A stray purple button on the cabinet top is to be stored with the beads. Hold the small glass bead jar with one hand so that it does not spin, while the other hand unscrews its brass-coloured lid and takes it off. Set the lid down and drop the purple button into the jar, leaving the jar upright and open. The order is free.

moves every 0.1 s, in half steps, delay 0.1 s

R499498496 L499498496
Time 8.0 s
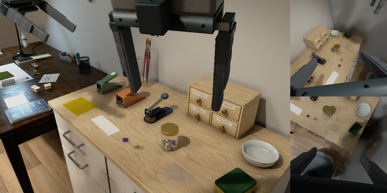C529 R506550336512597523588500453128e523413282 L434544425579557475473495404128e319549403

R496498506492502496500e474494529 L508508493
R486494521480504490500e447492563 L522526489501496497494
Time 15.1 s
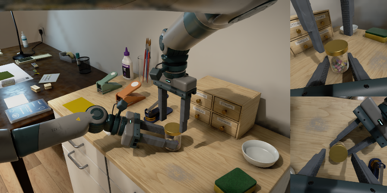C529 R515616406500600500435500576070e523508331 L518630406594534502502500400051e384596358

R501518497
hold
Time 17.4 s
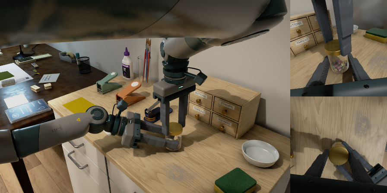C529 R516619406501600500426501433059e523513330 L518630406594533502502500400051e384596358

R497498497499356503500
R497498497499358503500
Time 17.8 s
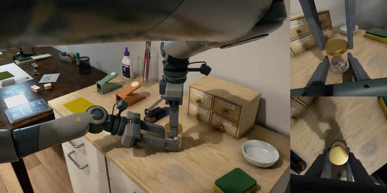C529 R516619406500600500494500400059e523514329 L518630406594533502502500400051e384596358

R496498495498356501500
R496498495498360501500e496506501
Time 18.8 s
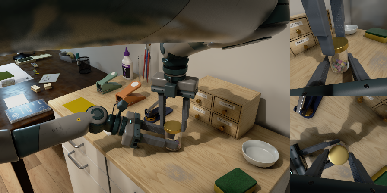C529 R515617406500600500592500460059e525514329 L518630406594534502502500400051e384596358

R501498497
hold
R501496497
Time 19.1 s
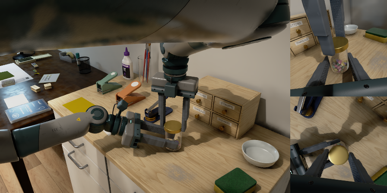C529 R515617406500600500592500460059e525514329 L518630406594534502502500400051e384596358

R501482496
R506466492
R526462475e532468483
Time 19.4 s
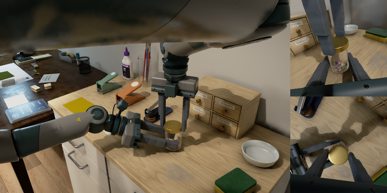C529 R515617406500600500592500460059e525514329 L518630406594534502502500400051e384596358

R552468454e552466464
R580482430e571474439
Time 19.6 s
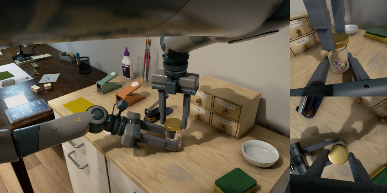C529 R516614405500600500592500460059e527511328 L518630406594534502502500400051e384596358

R596498414e577486427
R601524411e569506427
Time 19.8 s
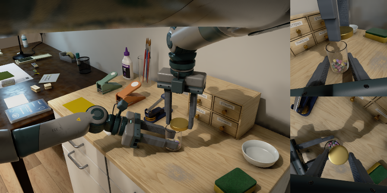C529 R521612401501600501592500460059e532508324 L518630406594534502502500400051e384596358

R593550417e551526437
R567582441e520554464
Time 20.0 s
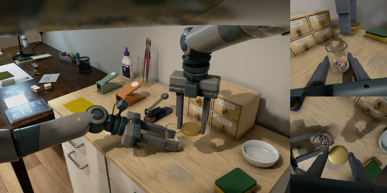C529 R532613392500600501592500460059e541508315 L518630406594534502502500400051e384596358

R537604465e491574486
R514604485e473578507
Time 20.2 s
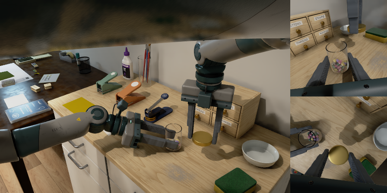C529 R536618388500600500592500460059e542510313 L518630406594534502502500400051e384596358

R504590494
R501564497
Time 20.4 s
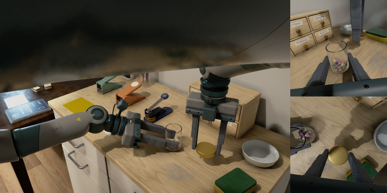C529 R538627386499600500592501460059e540517313 L518630406594534502502500400051e384596358

R501544497
R499524498
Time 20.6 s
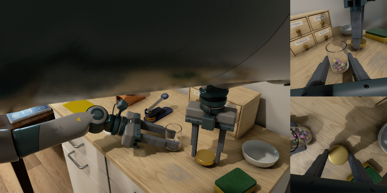C529 R538633386500600500592500460059e538521313 L518630406594534502502500400051e384596358

hold
hold
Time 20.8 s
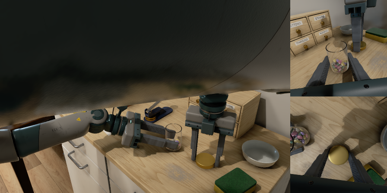C529 R538636386500600500592500460059e537523314 L518630406594534502502500400051e384596358

hold
L499498498500500500500
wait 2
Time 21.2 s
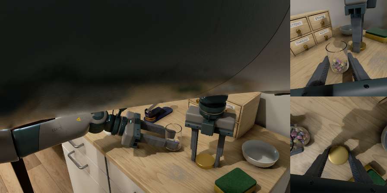C529 R538636386500600500592500460059e537523314 L518630406594534502502500400051e384596358

hold
R499502498499500498514 L499498498500500500525
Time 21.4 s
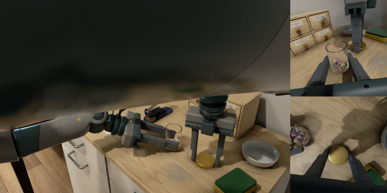C529 R538636386500600500592500460059e537523313 L518630406594534502502500400051e384596358

hold
hold
